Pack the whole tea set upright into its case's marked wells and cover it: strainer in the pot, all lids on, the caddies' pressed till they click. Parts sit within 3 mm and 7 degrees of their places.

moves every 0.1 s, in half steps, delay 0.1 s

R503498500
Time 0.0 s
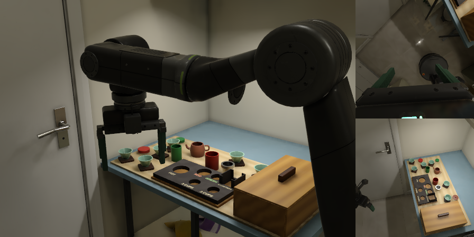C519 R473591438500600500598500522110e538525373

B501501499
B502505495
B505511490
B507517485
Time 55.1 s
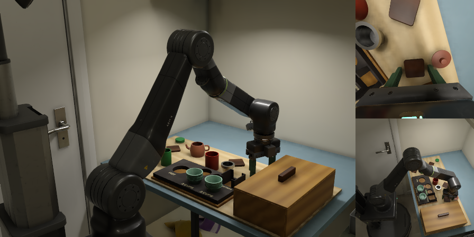C519 R568658553500600500589500545069e506541518

hold
R500498497
hold
hold
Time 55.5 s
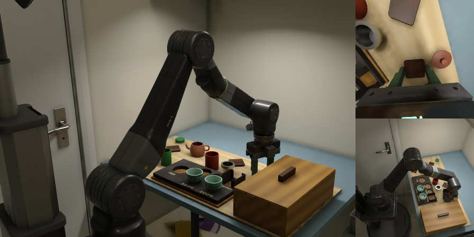C519 R568659553500600500589500545053e506541518

hold
R498498499501500498493
hold
hold
R500500500500500500504
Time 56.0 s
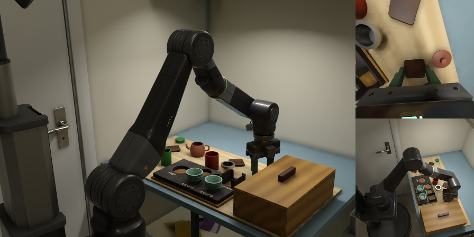C519 R568659553500600500589500545053e506541518

hold
R498490499
R497472498
R489446494500498500500
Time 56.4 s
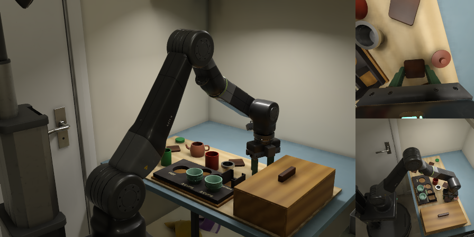C519 R568657553500600500589500545053e506540518

R478422486500492497500
R458416473498486496500
R435430460498478496500
R420454450499472494500
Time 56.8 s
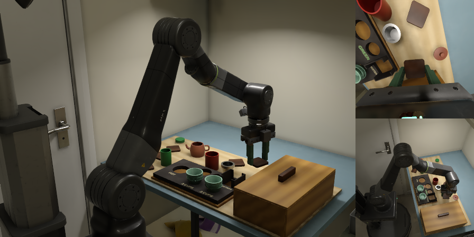C519 R561642549502600500586498552053e497532510

R411478445498468493500
R419498451498470493500
R439510461499478492500
R461520475499486492500
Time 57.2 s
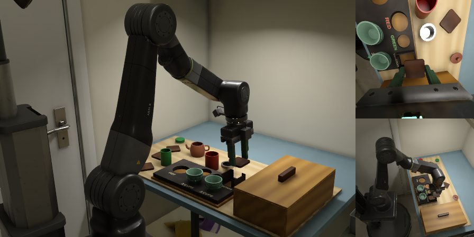C519 R544638538508600500572494570053e481522498

R483526490
R497522498
hold
hold
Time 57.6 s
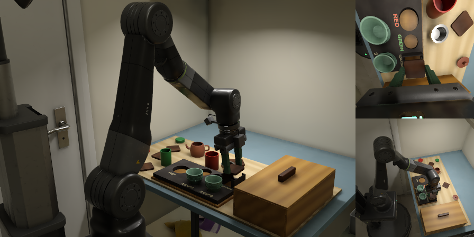C519 R541643536511599500568492573053e479521497

hold
R498508499
R497516500
R493514500
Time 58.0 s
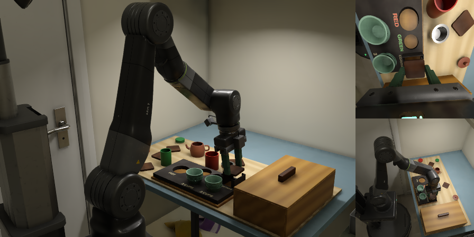C519 R541644536511599500568492573053e479521498

R490508500502502501500
R493504500502502504500
R498504499500500510500
R501504498499500514500
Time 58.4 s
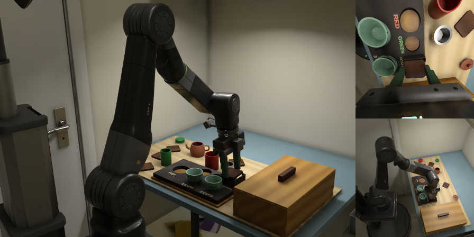C519 R539646536509600500569494572053e480522499

R501508498501500516500
R501516498
R501526498500500503500
R500530500
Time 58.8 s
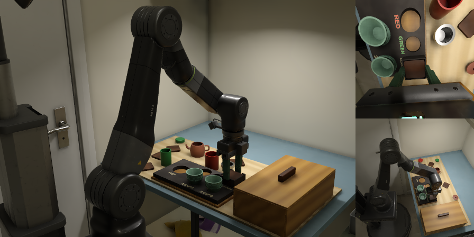C519 R540649536500600500569500572053e484524501

R500526500
R498516499
R498510499500500500510
R498504499500500500508
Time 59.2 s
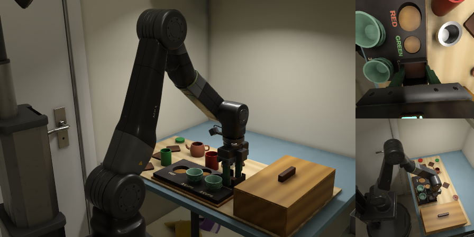C519 R540654536500600500569500572053e488526504

R498500499
hold
hold
hold
hold
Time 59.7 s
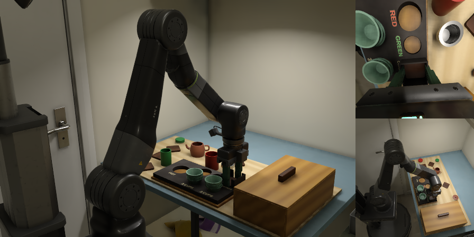C519 R540655536500600500569500572059e488526505

hold
hold
hold
R498482499
R498464499500500500507
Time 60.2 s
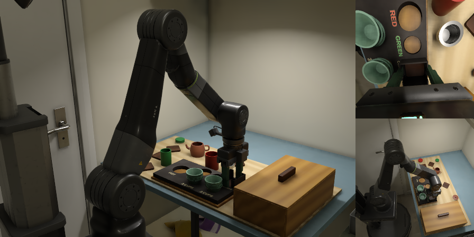C519 R540654536500600500569500572061e488526505

R499448502500502500500
R502442511500506500500
R508454536500516500500
R514472558500528500500
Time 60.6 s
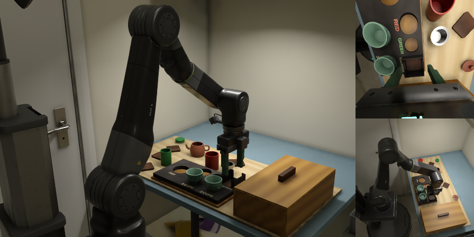C519 R540643538500600500572500569068e483523500

R517488570500534500500
R518498576500534500500
R519504577500536500500
R518506576500536500500
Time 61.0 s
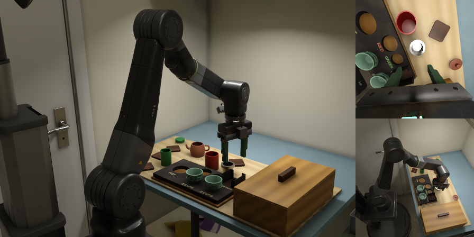C519 R544641554500600500587500549068e485526507

R518506576500536500500
R516508578501536498500
R518516576503534500500
R517524570502534501500
